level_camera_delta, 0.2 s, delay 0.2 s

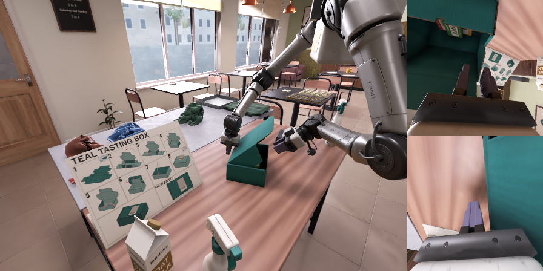R 125 537 896, -8 100 3, 94 9 -33, 0. L 312 411 707, -70 67 25, -33 0 -94, 25. Base. Camera 613, -1 44 90, 100 3 0

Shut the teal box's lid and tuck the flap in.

R500500500500500500501 L541432548498500497545 B500500500
